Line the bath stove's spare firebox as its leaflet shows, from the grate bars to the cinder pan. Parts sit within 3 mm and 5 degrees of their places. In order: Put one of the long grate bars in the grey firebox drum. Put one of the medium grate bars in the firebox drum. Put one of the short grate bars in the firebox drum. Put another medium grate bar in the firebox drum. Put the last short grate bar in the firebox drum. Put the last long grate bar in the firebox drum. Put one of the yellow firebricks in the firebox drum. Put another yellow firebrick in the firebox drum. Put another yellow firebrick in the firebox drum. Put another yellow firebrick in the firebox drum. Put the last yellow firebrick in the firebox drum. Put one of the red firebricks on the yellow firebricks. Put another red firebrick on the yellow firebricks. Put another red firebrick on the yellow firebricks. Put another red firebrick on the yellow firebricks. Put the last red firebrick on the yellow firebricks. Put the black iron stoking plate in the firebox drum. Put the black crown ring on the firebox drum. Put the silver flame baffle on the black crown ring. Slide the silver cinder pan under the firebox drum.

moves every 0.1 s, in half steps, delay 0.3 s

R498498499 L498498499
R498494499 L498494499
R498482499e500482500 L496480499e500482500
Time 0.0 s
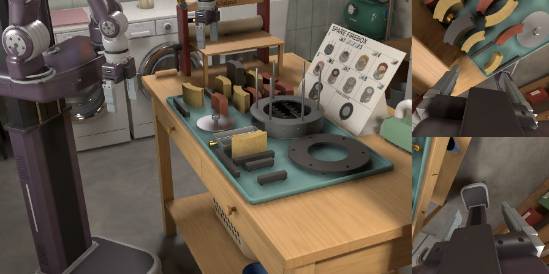C526 R438647605500600500455500411094e403530613 L499642729500600500455500411094e453535716

R498466500e502466500 L496464501e500464500
R498452500e498456500 L498452500e498456500
R496446499e490454502 L498446499e495456497
R496450499e492456502 L496450499e496456499
R496458499e500460500 L496456499e500458500
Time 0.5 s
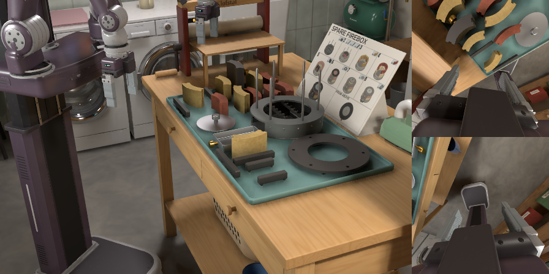C526 R438642605500600500455500411094e403527613 L499636729500600500455500411094e452531716

R498460499e504460499 L498458499e500460500
R498462499e504460499 L500460500e502460500
R498468500e508464498 L498466500e504462501
R498478500e512474497 L498478499e507472502
hold
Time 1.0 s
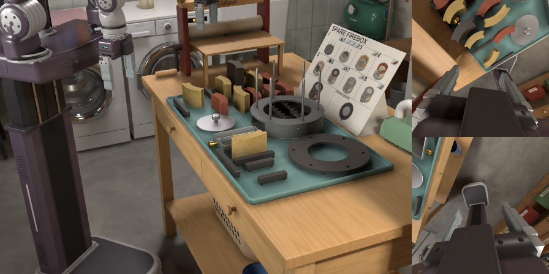C526 R438629605501600500455500411094e401514613 L499624729500600500455500411094e452519716

R498498499
hold
hold
hold
B502501496
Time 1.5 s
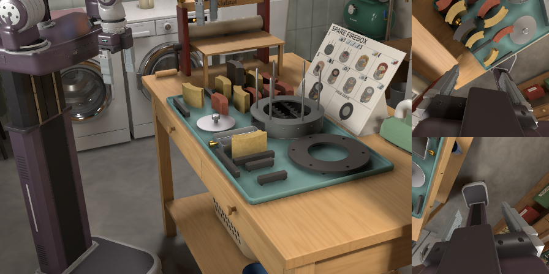C526 R438626605500600500455500411094e403509613 L500620729500600500455500411094e453514716

L496498501 B509502486
B518504472
B527506458
B535507446
B541508437
B544508431
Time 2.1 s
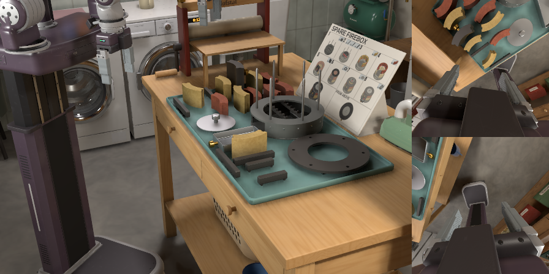C526 R438625602501600500451500413094e405509611 L504620724501600500451500413094e459514712

B546508429
L494496497 B545508431
B541508436
B536507444
B528506456
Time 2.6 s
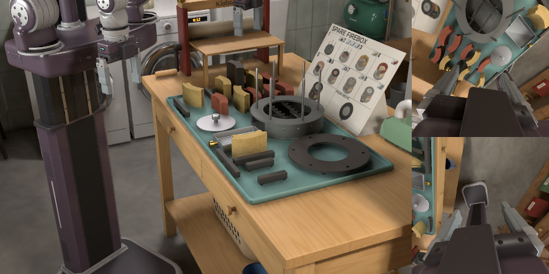C526 R443626581500600500432500427094e411509599 L537620684500600500432500427094e488514684

B519504469
B510502484
hold
hold
hold
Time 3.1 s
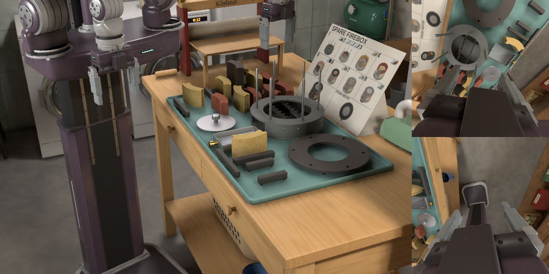C526 R442626564500600500419500441094e414509589 L554620647500600500419500441094e505513658

hold
hold
hold
hold
hold
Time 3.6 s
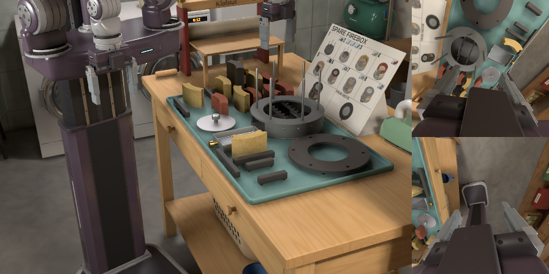C526 R441626565500600500419500442094e414509588 L553620646500600500419500442094e506514656

L494498500500500500460
L488498492500500500460
L480498481500502500460
L462498461500502500470
L445496445500504500500
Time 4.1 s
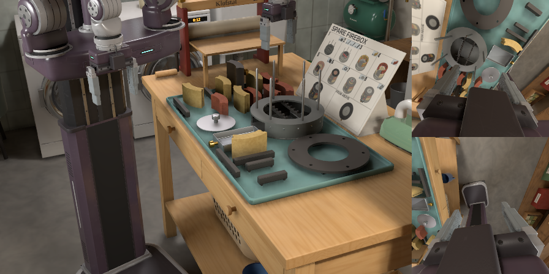C526 R441626564500600500419500442094e414509588 L553620646500600500419500442082e506514656

L431496433500506500500
L426496427499506499500
L424498426497508500500
L426502427499508501500
L429512427499508501500
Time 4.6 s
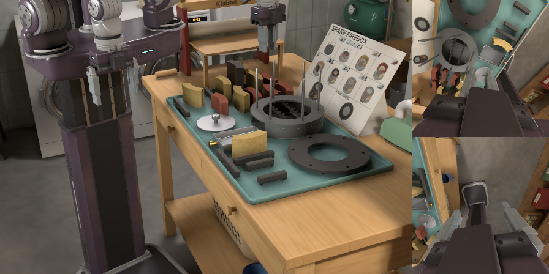C526 R441626564500600500419500442094e414509588 L542620634500600501417500444024e500511651

L431524430499510501500
L437544436497510503500
L443562443497510503500
L453576454499508501500
L462586464497508500500
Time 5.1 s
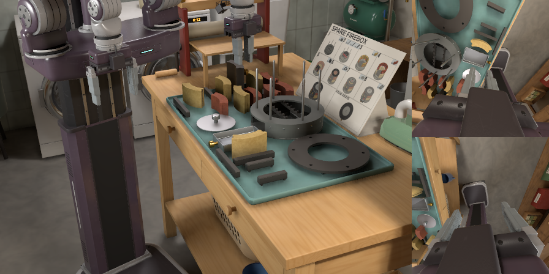C526 R441626564500600500419500442094e414509588 L523623614501600501413501451024e492511642

L470594473497510500500
L477598480497510500500
L484598488497508500500
L488598492497506500500
L490594495497506500500
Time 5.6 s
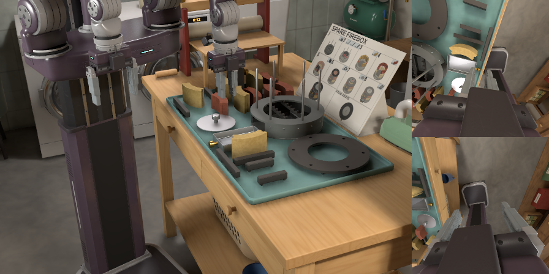C526 R441626564500600500419500442094e414509588 L512645602500600501409501459024e496524624

L494584497
L497560500497502500500
L499536501
L499516501499502499500
hold
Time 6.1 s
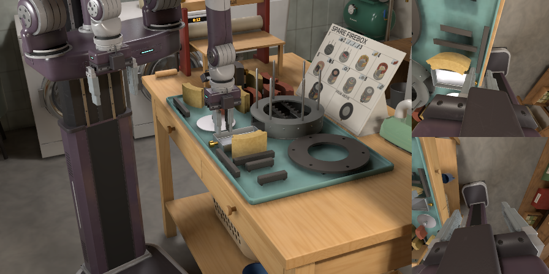C526 R441626564500600500419500442094e414509588 L509671599500600501407500464024e502546610

hold
hold
hold
hold
hold
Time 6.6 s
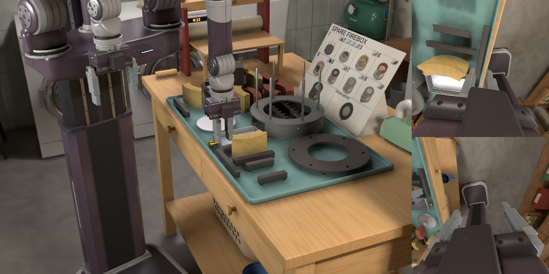C526 R441626564500600500419500442094e414509588 L509676599500600500406500465024e503550609

L500496503
hold
L499498501
hold
hold
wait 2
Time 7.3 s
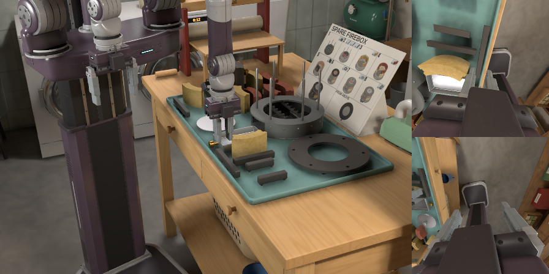C526 R441626564500600500419500442094e414509588 L509676600500600500406500465024e503550609

hold
L501506499
L503518494
Re499500501 L502538496500498500500e517536474
L500552500500496500500e521550470
L500550500e514548479
L500538500
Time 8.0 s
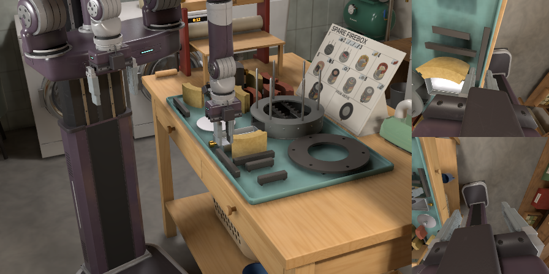C526 R441626564500600500419500442094e414509588 L509679598500600500406500465024e503552608

L497528503
L497520503
L497510503
hold
hold
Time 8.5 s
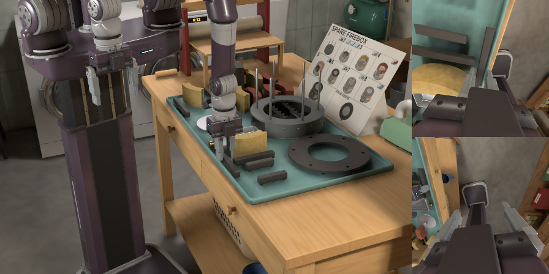C526 R441626564500600500419500442094e414509588 L509691598500600500407500463024e507564603

L500498503500500500476
hold
L499498501
hold
hold
hold
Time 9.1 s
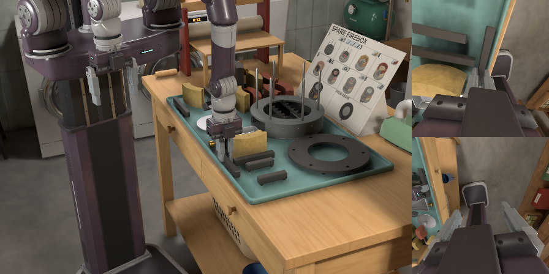C526 R441626564500600500419500442094e414509588 L510691599500600500407500463014e507565603

L499490501
L499476501
L500454500
L499436499
Re503500497 L499430501499494499500e480438529
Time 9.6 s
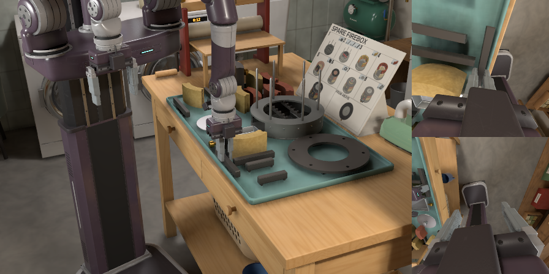C526 R441626564500600500419500442094e414509588 L509691599500600500407500463015e507565603

L498434504500490500500e480444532
L500450503500492500500e489458524
L501468501500494500500
L501484501
hold
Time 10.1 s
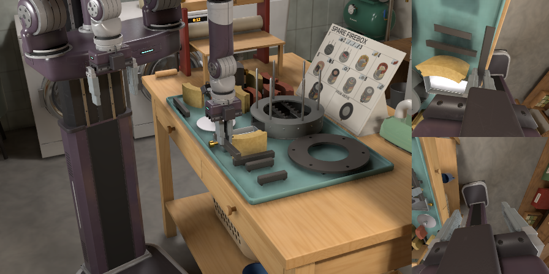C526 R441626564500600500419500442094e414509588 L509676599500600500408500460015e504550609

hold
hold
hold
hold
L499482501499498499500
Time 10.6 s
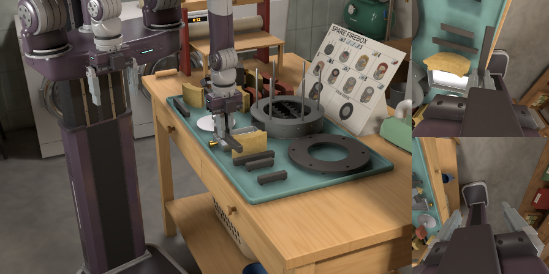C526 R441626564500600500419500442094e414509588 L510672599500600500409500458015e503547610

L500464503499494499500
L505438509500486500500
L510416518500480500500
L521406532500474500500
L533410548500466500500
L544422563500462500500
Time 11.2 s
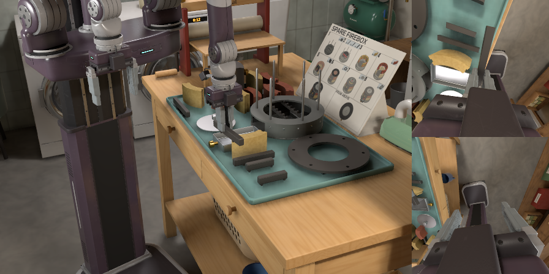C526 R441626564500600500419500442094e414509588 L511665600500600500412500453015e502540613

L552436572501460499500
L557452581503456500500
L562464587503452500500
L562474589501452499500
L562480589500452497500
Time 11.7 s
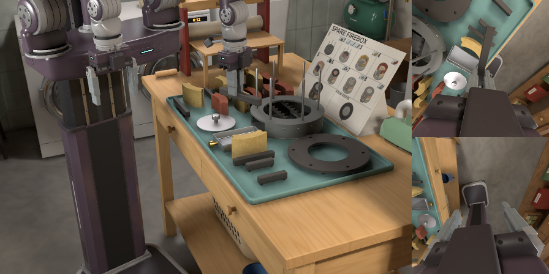C526 R441626564500600500419500442094e414509588 L520643613500600499431499428015e501522632

L564488591501450499500
L564496591501450499500
L564504591501452499500
L562514589501454499500
L560534584503456497500
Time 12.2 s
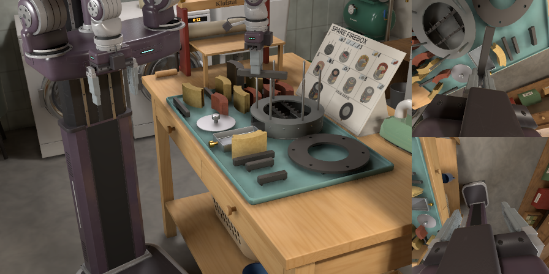C526 R441626564500600500419500442094e414509588 L538637637500600499470499405015e508518649

L553552576503458497500
L542572562501462499500
L532586547500468497500
L518592529500474497500
L506586516500478497500
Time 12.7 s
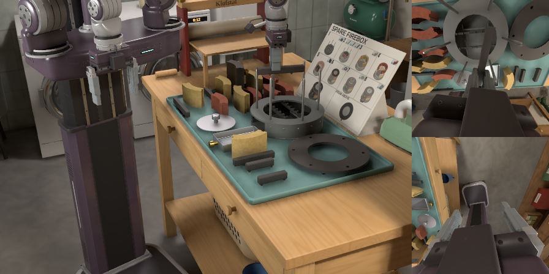C526 R441626564500600500419500442094e414509588 L555645660500600500513500401015e521527662

L500564506
L499538501
L497516500
hold
hold
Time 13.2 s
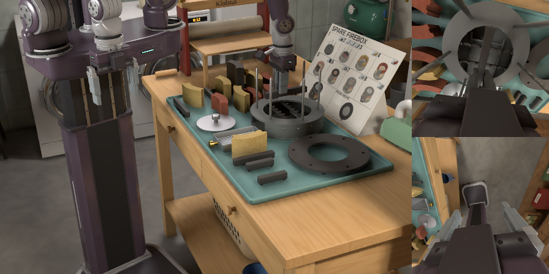C526 R442626564500600500419500442094e414509588 L560668667500600499534500406015e533547667

hold
hold
L497496500501498499500
hold
L494494500
L496494501
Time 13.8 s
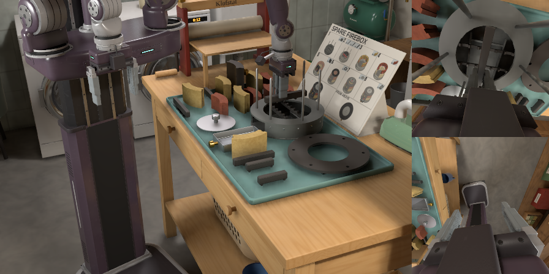C526 R441626564500600500419500442094e414509588 L560671667500600500534499406015e534549667

hold
hold
L497496500
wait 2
L499506501
L499516501500502500500
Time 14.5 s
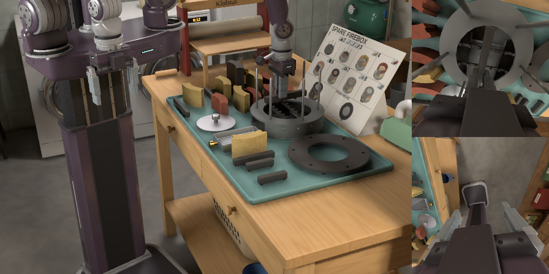C526 R441626564500600500419500442094e414509588 L560671667501600500535500406015e534549667

L499522501
L499524501500500500500
L499524501
L496522501
L496518501
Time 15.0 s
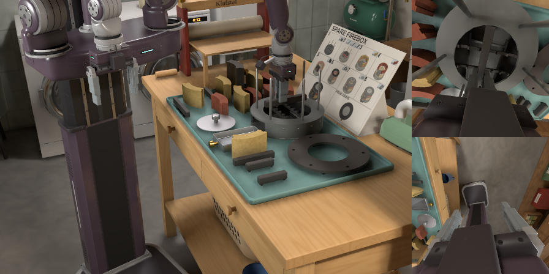C526 R441626564500600500419500442094e414509588 L560675667500600500534500406015e536552667

L497514500
L497506500
hold
hold
L497502500500500500515
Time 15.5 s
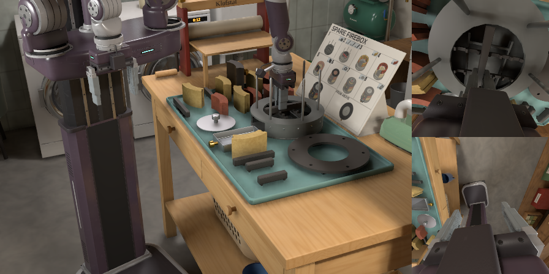C526 R441626564500600500419500442094e414509588 L560681667500600500534500406015e538558667

L497502500500500500509
hold
hold
hold
hold
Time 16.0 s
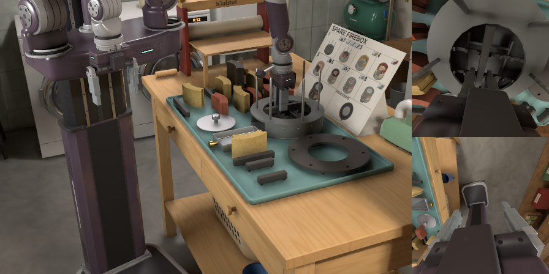C526 R441626564500600500419500442094e414509588 L560682667500600500534500406023e538559667

L499480501
L497462500
L496436498
L494414497
L492400491
L488394481
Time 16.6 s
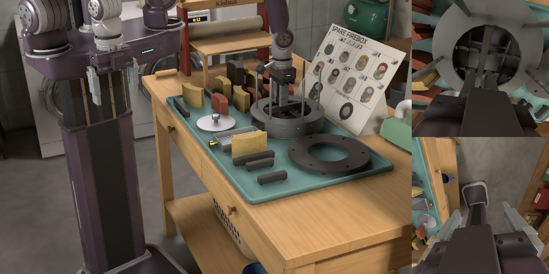C526 R441626564500600500419500442094e414509588 L560676667500600500534500406024e537555667

L482398468
L477408454
L468430432
L459454416
L455478406
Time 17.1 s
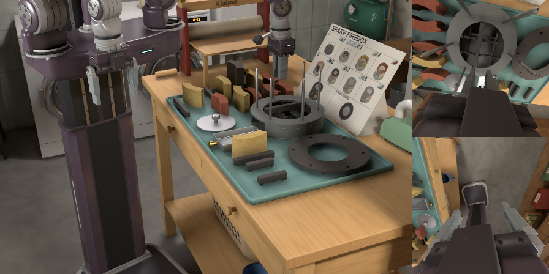C526 R441626564500600500419500442094e414509588 L557649661501600500534500406024e525533664

L451496401499498501500
L451506401
L453512400
L452522403499500501500
L454530404
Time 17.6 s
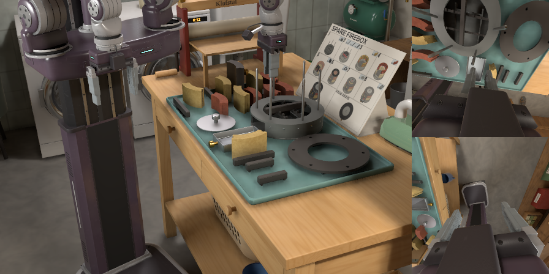C526 R441626564500600500419500442094e414509588 L546642637501600501535500406024e515524650

L455540409
L456554416
L462570429
L469582439
L478586458
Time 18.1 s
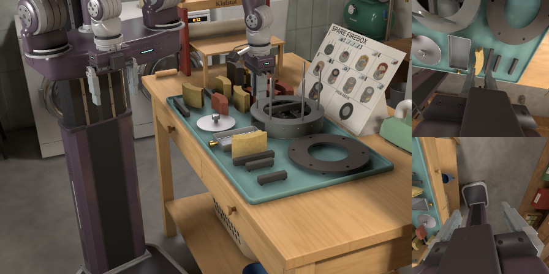C526 R441626564500600500419500442094e414509588 L535650612500600501535501406024e511529632

L484586477
L491566490
L494542497
L496518501
hold
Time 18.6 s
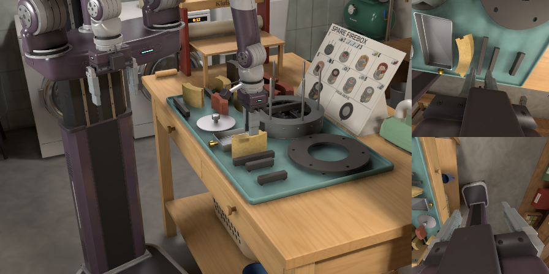C526 R441626564500600500419500442094e414509588 L529672599500600501535501406024e513548616

L499500501
L499500501
hold
hold
hold
